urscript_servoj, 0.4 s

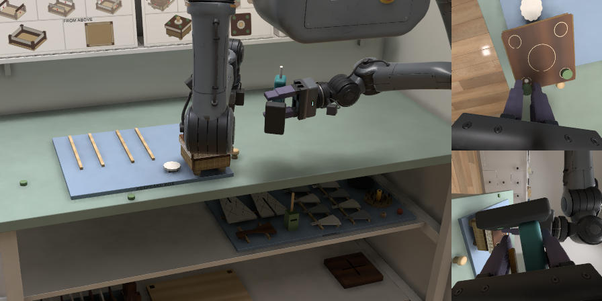R joints -8 31 -28 101 -56 19 82, 277 -2 972, 2 99 -11, -21 11 97, 52. L joints -16 5 -24 118 -7 -101 -83, 299 109 906, 0 0 -100, 91 -41 0, 17. Torso joints 645. Base. Camera -1166 676 1630, 83 -33 -44, -35 -94 4
servoj([-0.1347, 0.5401, -0.4915, 1.7711, -0.9702, 0.3262, 1.4246]) # right
rq_move(115) # right
servoj([-0.2764, 0.0942, -0.4156, 2.0588, -0.1268, -1.7686, -1.4462]) # left
rq_move(208) # left
set_torso([0.645])
set_base([0.000, 0.000, 0.0000])

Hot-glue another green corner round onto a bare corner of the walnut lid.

servoj([-0.1344, 0.5400, -0.4912, 1.7722, -0.9702, 0.3253, 1.4261]) # right
rq_move(118) # right
servoj([-0.2800, 0.1040, -0.4190, 2.0140, -0.1291, -1.7163, -1.4374]) # left
rq_move(235) # left
set_base([0.000, 0.000, 0.0001])
